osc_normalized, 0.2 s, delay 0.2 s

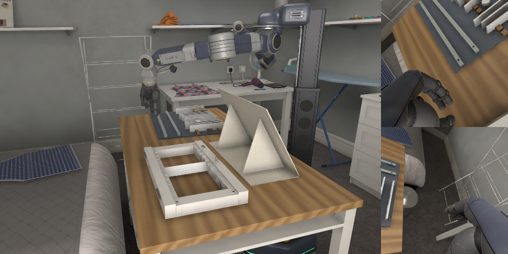R 398 -380 327, 0 0 -100, 100 0 0, 96, tips 15 -12 123, 21 106 124, 4 106 125, -13 107 122, -28 104 102. L 526 413 170, -18 26 -95, -48 82 32, 14, tips 15 -32 124, 24 -61 125, 6 -61 125, -10 -40 66, -21 -39 59. Base. Camera 32 1495 490, 28 -91 -31, -96 -29 -2

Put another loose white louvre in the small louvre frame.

[0.000, 0.000, 0.000, 0.000, 0.000, 0.000, -1.00, 0.000, 0.000, 0.000, 0.000, 0.000, 0.000, 0.000, 0.000, 0.000, 0.000, 0.000, 0.000, 0.000, 0.000, 0.000, 0.029, -0.348, -0.026, -0.063, -0.040, 0.000, 0.71, 0.000, 0.000, 0.000, 0.000, 0.000, 0.000, 0.000, 0.000, 0.000, 0.000, 0.000, 0.000, 0.000, 0.000, 0.000, 0.000, 0.000, 0.000]
